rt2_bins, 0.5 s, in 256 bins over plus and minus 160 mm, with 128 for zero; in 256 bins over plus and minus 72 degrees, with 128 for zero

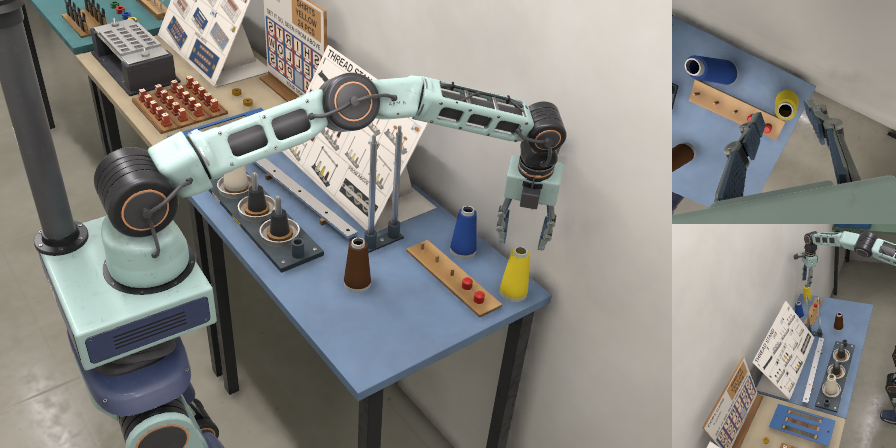R 737 -121 156, 12 12 -99, 69 -72 0, 64. Base. Camera -187 -1024 1151, 38 69 -62, 87 -49 0

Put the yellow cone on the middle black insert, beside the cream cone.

0 129 127 119 128 128 128 137 128 128 128
